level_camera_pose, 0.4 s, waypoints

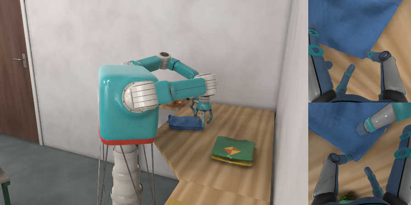R 284 512 1370, 2 100 3, 98 -1 -19, 35, tips 0 -24 123, 97 0 108, 0 24 123, -96 0 108. L 283 510 1520, 0 100 1, -93 0 37, 35, tips 0 24 123, 96 0 108, 0 -24 123, -94 0 110. Base. Camera 564, 0 28 96, 100 0 0
R571628592502600503598499481035t500500500i500500500m500500500r500500500 L571627630500600501407500537035t500500500i500500500m500500500r500500500 B500500500

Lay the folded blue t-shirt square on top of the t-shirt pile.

R571634592502600503598499481036i499500500r501500500 L572634630t500499500m500501500r497500497
